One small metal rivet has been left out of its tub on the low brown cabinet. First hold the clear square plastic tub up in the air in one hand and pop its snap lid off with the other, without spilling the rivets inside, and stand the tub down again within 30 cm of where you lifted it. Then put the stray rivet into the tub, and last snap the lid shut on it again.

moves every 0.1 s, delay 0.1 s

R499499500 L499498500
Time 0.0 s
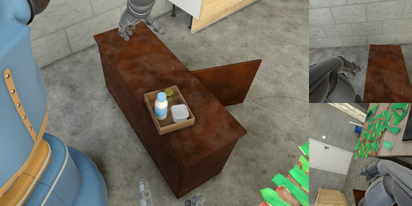C551 R510623292516491598590543489096t517487622i529606624m506607625r482607621e406642236 L493623423541588524584474452096t517513622i529394624m506393625r482393621e466518436

hold
Lr501511502
Lr504542495
Lr505563468
R499498499 Lr504553450
Lr501526456
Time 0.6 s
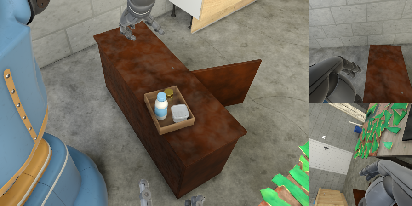C551 R510623292516491598590543489096t517487622i529606624m506607625r482607621e406642236 L493623423541588524584474452096t517513622i529394624m506393625r487448605e466518436

hold
Lr500501492
Lr500499494
L500500499499498500500t500494502i499506501m500506500
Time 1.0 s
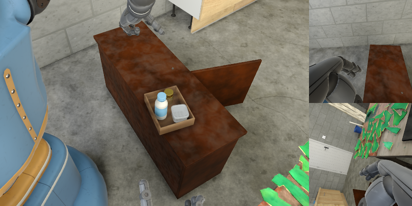C551 R510623291516491598590543489096t517487622i529606624m506607625r482607621e406642236 L493623423541588524584474452096t517513622i529394624m506393625r487461570e466518436

L501502498498495500500t500489502i499511501m500512500
L502504498496491500500t500488502i499511501m500512500
L503506497494487501500t500489500i500505500m500511500
L503508496493484501500t500497500i500505500m500505500
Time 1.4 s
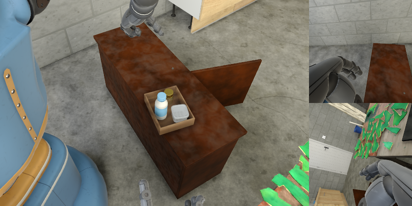C551 R510623291516491598590543489096t517487622i529606624m506607625r482607621e406642236 L494625422538589524589472463080t517502624i528405625m506405625r487460567e467522439

L504509496492484500500t500498499m500504500
L505509497492484500500t500498500i500502500
L504509497492483501500t500490501i500503501m500505500r500500498
L504508496493483501500t500498500i500501500m500501500r500500501
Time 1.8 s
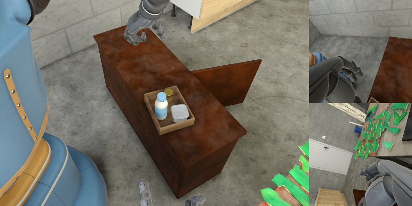C551 R510623291516491598590543489096t517487622i529606624m506607625r482607621e406642236 L496630421531592522595471489072t517498624i528409625m506410625r487460566e467528444

L504508496493484501500t500501500m500499500r500500501
L504509497492484501500r500500501
L504509497492483501500
L504508497493483500500
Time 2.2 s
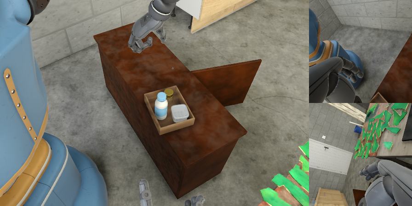C551 R510623291516491598590543489096t517487622i529606624m506607625r482607621e406642236 L498635419524595518595473518070t517496624i528410625m506410625r487460567e467535448

L504508497493484500500
L504508497492484501500
L504509497492483501500
L504509497493483500500
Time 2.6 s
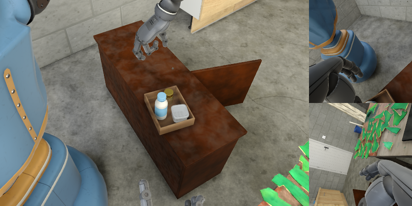C551 R510623292516491598590543489096t517487622i529606624m506607625r482607621e406642236 L500639418518598512587478544071t517497624i528410625m506410625r487460567e465542452

L504508496493484500500
L503508496492484501500
L503509497492484501500
L504509497493483500500
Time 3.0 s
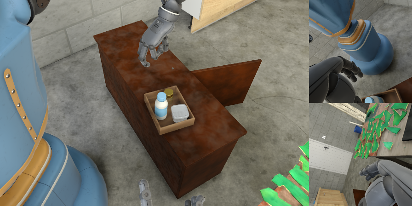C551 R510623292516491598590543489096t517487622i529606624m506607625r482607621e406642236 L503644416514599505573486567071t517497624i528410625m506410625r487460567e462549456

L504508497493483500500
L505510496493484501500
L506513495494483501500
R499499500 L509518493496482502500
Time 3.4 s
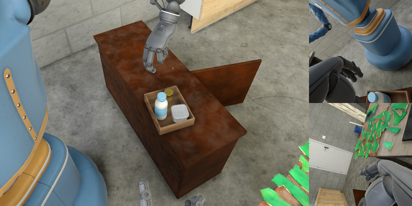C551 R510623292516491598590543489096t517487622i529606624m506607625r482607621e406642236 L505649414512599498553495585071t517497624i528410625m506410625r487460567e460555458

L513521491497483502500
L513523492498484502500
L513522493500485502500e482569502
L513522492501485503500
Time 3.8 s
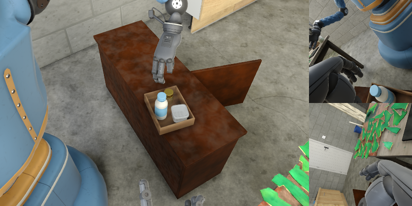C551 R510623292516491598590543489096t517487622i529606624m506607625r482607621e406642236 L511660411509600497529500596071t517497624i528410625m506410625r487460567e455580460

L516524489500484503500
L518528489500483503500
L519529488501482503500
L519530488501482503500
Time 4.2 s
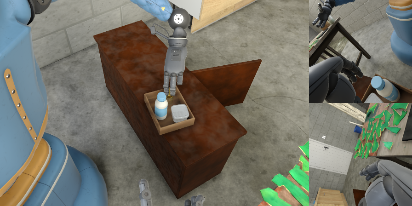C551 R510623292516491598590543489096t517487622i529606624m506607625r482607621e406642236 L519672406504600499504501600071t517497624i528410625m506410625r487460567e456598455

L517531490500484502500
L514532491500487502500
L507528495501492501500
L502521498
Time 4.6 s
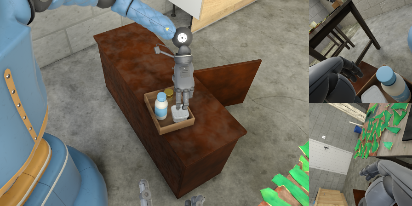C551 R510623292516491598590543489096t517487622i529606624m506607625r482607621e406642236 L526687402499600500482500598071t517497624i528410625m506410625r487460567e458610447

L499510500
hold
hold
hold
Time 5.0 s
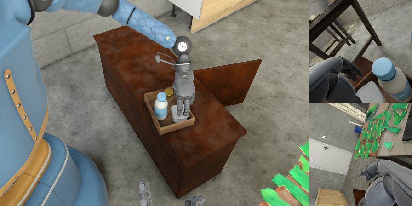C551 R510623292516491598590543489096t517487622i529606624m506607625r482607621e406642236 L526691402500600500481500598071t517497624i528410625m506410625r487460567e459612446

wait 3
L499497500
L499496500
hold
hold
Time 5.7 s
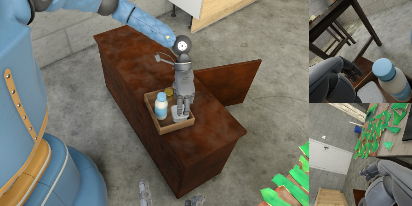C551 R510623292516491598590543489096t517487622i529606624m506607625r482607621e406642236 L526691402500600501481499598071t517497624i528410625m506410625r487460567e458611446

hold
L500508500
L500517500
L500518500
L500513500
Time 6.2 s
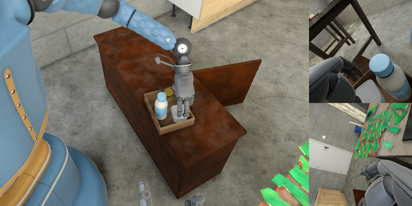C551 R510623292516491598590543489096t517487622i529606624m506607625r482607621e406642236 L526696402500600500481500598071t517497624i528410625m506410625r487460567e459615443

L499506500
L499501502
L498498504
L497498507
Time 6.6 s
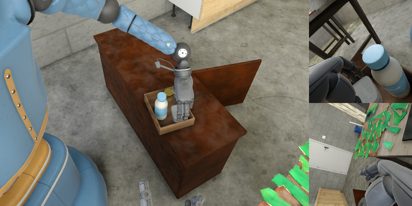C551 R510623292516491598590543489096t517487622i529606624m506607625r482607621e406642236 L526699403500600500481500598071t517497624i528410625m506409625r487460567e459616442

L498498508
L498498507
L498497504
L499495501
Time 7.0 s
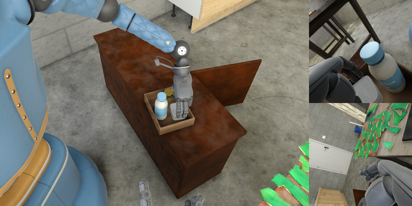C551 R510623292516491598590543489096t517487622i529606624m506607625r482607621e406642236 L526699406500600500481500598071t517497624i528410625m506409625r487460567e458615443

L500494498
L500493496
hold
hold
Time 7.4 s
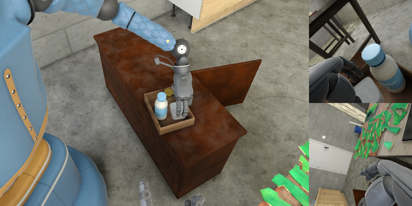C551 R510623292516491598590543489096t517487622i529606624m506607625r482607621e406642236 L526697405500600500481500598071t517497624i528410625m506409625r487460567e459614444

hold
L500499500500497500500t500501500i500499500m500499500
L500501500500496500500
L499505500500497500500
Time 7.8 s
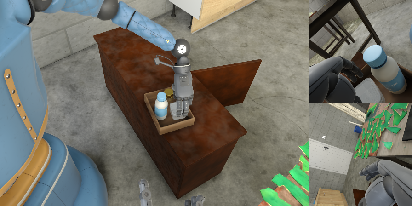C551 R510623292516491598590543489096t517487622i529606624m506607625r482607621e406642236 L526697405500600500478500598072t517497624i528409625m506409625r487460567e458615444

L499508500m500499500
L499508500
L500506500
L499503499
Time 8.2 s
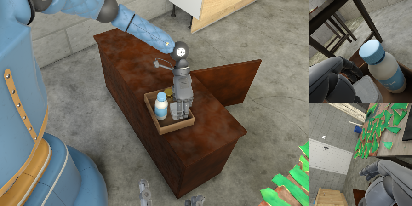C551 R510623292516491598590543489096t517487622i529606624m506607625r482607621e406642236 L526701405500600500477500597073t517498624i528409625m506408625r487460567e459617442

hold
L499498500
Lt500499500i500502500m500503500
Lt500497500i500505500m500505500
Lm500505500
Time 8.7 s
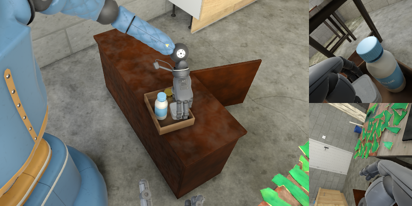C551 R510623292516491598590543489096t517487622i529606624m506607625r482607621e406642236 L526702405500600500477500597072t517497624i528410625m506409625r487460567e458617442

Lt500497500i500505500m500505500
Lt500497500i500505500m500505500
Lt500501500i500501500m500505500
Lt500496500i500501500m500501500
Lt500487500i500505500m500504499r500500497
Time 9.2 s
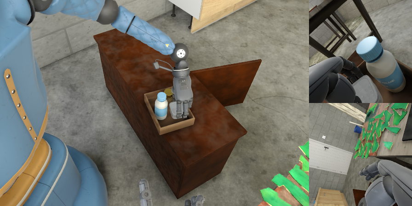C551 R510623292516491598590543489096t517487622i529606624m506607625r482607621e406642236 L526702405500600500477500597065t517496624i527415625m506415625r487460567e458617442

Lt501477499i499510500m500508499
Lt501477498i499511499m500510498r500500497
L499497500t501477498i499513499m500512498r500500497
L499490500r500500497
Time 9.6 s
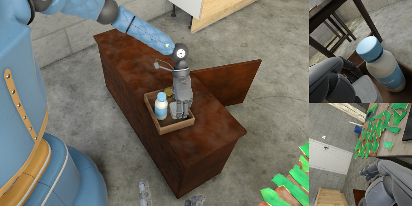C551 R510623292516491598590543489096t517487622i529606624m506607625r482607621e406642236 L526702405500600500477500597062t517493624i527415625m506415624r487460563e458617442

L500481499r500500497
L500474499r500500497
L499469500
L499460500t502477498r500499497e497481514
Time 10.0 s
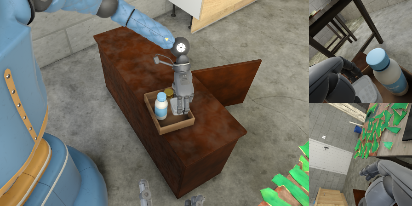C551 R510623292516491598590543489096t517487622i529606624m506607625r482607621e406642236 L526692405500600501477499597062t516493624i527415625m506415625r487460559e458611447

L499453498
L498452492498502500500
L496456487498505500500r500499499
Re502497493 L497473490
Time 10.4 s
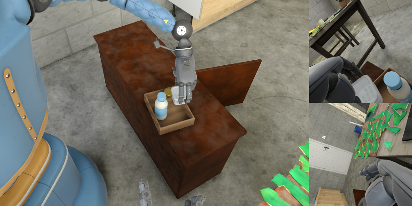C551 R510623292516491598590543489096t517487622i529606624m506607625r482607621e406642236 L525672402500600499480501598062t516493624i527415625m506415625r487459557e457600454

Re503493485 L498490496499501501500
Rt500501500i500499500m500499500r500499500e503491482
R497499503500502498500t500506502i499494501m500493500r501493500 L497492487498505500500
R494499507501504496500t500511502i499489501m500488500r501488500 L493483468496511500500
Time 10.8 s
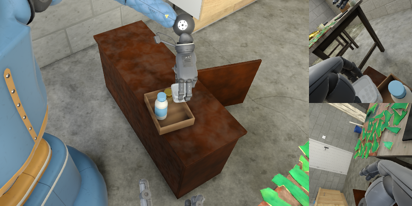C551 R510623292517490598590542488096t517489622i529604624m506605625r482605621e406640230 L525669399499600497484503599062t516493624i527415625m506415625r487458557e458599453

R491502512502507493500m500488500r501489500 L490481457495514501500
R489505517502510490500t500506500i499494500m500495500r500495500 L490483455494515501500
R488511521502511488500t500503499i500496500m500495500r500495500 L490485454494515501500
R488518523503511487500t500503500i500497500r500497500 L490486454494515501500t503477498r500499499
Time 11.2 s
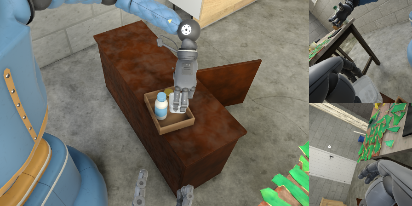C551 R506626299529485595593529477078t517499624i528593625m506594625r483594621e396645241 L521662379496599489506511599062t516493624i527415625m506415625r487458557e463606447

R491521520503510489500t500502500m500499500e486504510 L491488460495513501500
R494519515502508492500t500508501i500495500m500498500e500498491 L493490471496509500500
R496518513501506494500t499500500i500499500m500499500e516490470 L495492477497507500500
R496519510501506495500t499500500i500501500m500499500e526486465 L495493479497507501500
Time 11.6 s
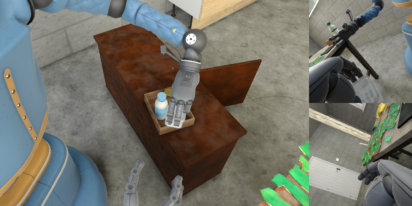C551 R504635307538477590592517466070t517504624i527589625m506591625r483592621e395644238 L518658365494599484522517596062t517493624i527415625m506415625r486457556e469611440

R496525510501507494500t500498499i500502500e526490480 L494491474496509501500
R496535516502508492500 L492488464495512501500
R495541520502509491500 L491487457495514501500
R494541521502509490500 L491487456494514500500
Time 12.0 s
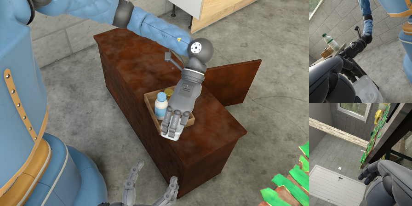C551 R503651313546471584589508455072t517502623i528591625m506591625r483592621e405643238 L514654350488597479538524589062t517493624i527415625m506415625r486457556e476616429

R495535519502507491500 L492488462495512500500
R497526513501505494500 L494490472496509501500
R498516507500504497500 L496493483498505501500
R498506503500502499500 L497497493499502500500
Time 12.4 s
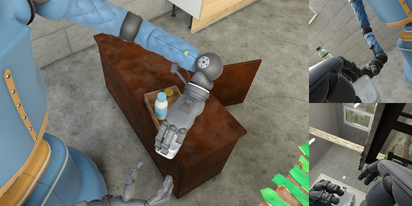C551 R502663320549464579585500447072t517502623i528591625m506591625r483592621e410646251 L512650337484596475550529581062t517493624i527415625m506415625r486457556e482618419

hold
hold
hold
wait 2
R499497499
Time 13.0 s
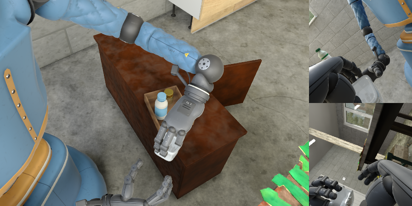C551 R501663320549464579585500447072t517502623i528591625m506591625r483592621e410646251 L512650336484596475551529581062t517493624i527415625m506415625r486457556e481618419

hold
hold
hold
R503496505
R507494512 Lt502475497i499514499m500513498
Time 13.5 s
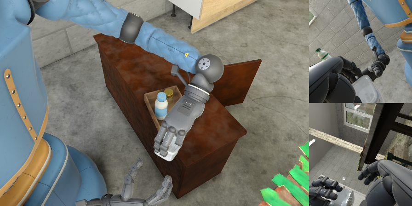C551 R501663320550465579585500447072t517502623i528591625m506591625r483592621e410646251 L512650336484596475551529581062t517493624i527415625m506415625r486457556e481618419

R510492517 L500499500
R512491519
R512490519 Lt502474497
R510491518
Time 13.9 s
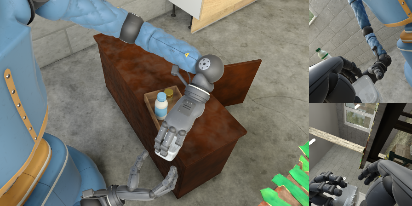C551 R507660328549464579585500447072t517502623i528591625m506591625r483592621e415646258 L512650337484596475551529581061t517493624i527416625m506416625r486457556e482618419

R508493514
R506494510
R503496505
hold
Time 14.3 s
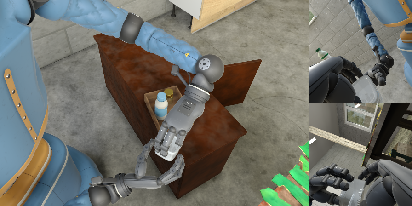C551 R510657333549464579585500447072t517502623i528591625m506591625r483592621e417645263 L512650337484596475551529581061t517493624i527416625m506416625r486457556e482618419

hold
Rt500505500i500497500m500497500r500498500
Rt500507500i500495500m500495500r500495500
Ri500495500m500495500
Rt500506500i500495500m500495500r500495500
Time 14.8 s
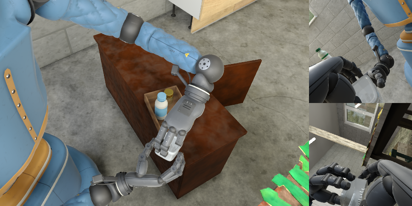C551 R510657334550465579585500447063t517508623i527587625m506587625r484588621e417645263 L512650337484596475551529581061t517493624i527416625m506416625r486457556e482618419

R499498500t500506500i500495500m500495500r500495500
Ri500495500m500495500r500495500
Rt500505500i500495500m500495500r500495500
Rt500503500i500498500m500499500r501494500
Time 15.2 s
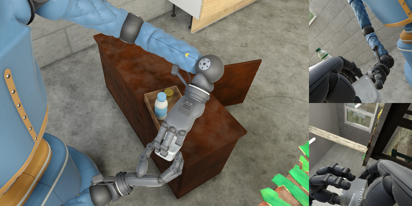C551 R510657334550465579585500447055t517511623i527583625m506582625r484582621e417645263 L512650337484596475551529581061t517493624i527416625m506416625r486457556e482618419

Rt501513499i500493499m500497499
Rt501523497i499488499m500495499
Rt502525496i499486499m500493499
Rt502525496i499485499m500491499r500499500
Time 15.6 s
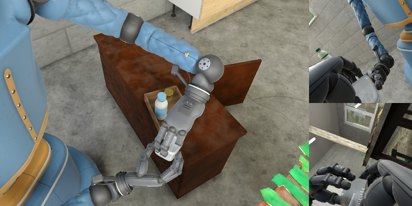C551 R510657334549464579585500447052t516514623i527583625m506583625r485578621e417645263 L512650337484596475551529581061t517493624i527416625m506416625r486457556e482618419

Ri499484498r500498500
Rm500490498 L499495500
L499492501
L500489502
L501486502
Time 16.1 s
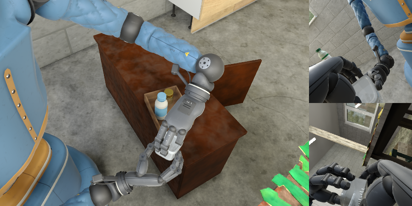C551 R510656334549464579585500447052t517514624i527582625m506582625r485576621e417645263 L512649337484596475551529581061t517493624i527416625m506416625r486457556e482618419

L502483503
L502481503
L500490502
hold
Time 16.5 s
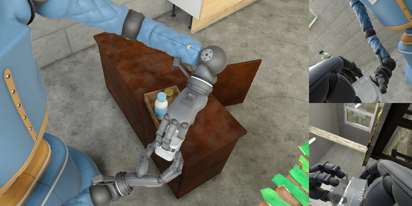C551 R510657334550464579585500447052t516514624i527582625m506582625r485576621e417645263 L513643338484596475551529581061t517493624i527416625m506416625r486457556e483616420

hold
L499493504500498499500
L499489511501496497500
L499497522501491495500
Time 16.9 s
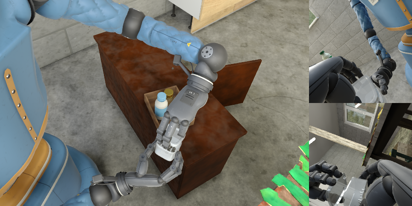C551 R510657334550465579585500447052t516514624i527582625m506582625r485576621e417645263 L513641340486596475549529582061t517493624i527416625m506416625r486457556e482614424

Rt503525495 L499508532501487493500e473497535
L499513537501485491500
L498514538501484491500
L498514539501484491500
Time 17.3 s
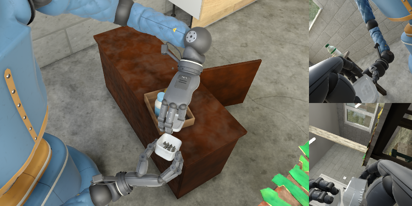C551 R510657334550465579585500447052t516514623i527582625m506582625r485576621e417645262 L514645354502597475535523591061t517493624i527416625m506416625r486457556e468610441

L499513538501484491500
L499513539501484492500
L499514539502485493500
L499513535502486496500e483463521
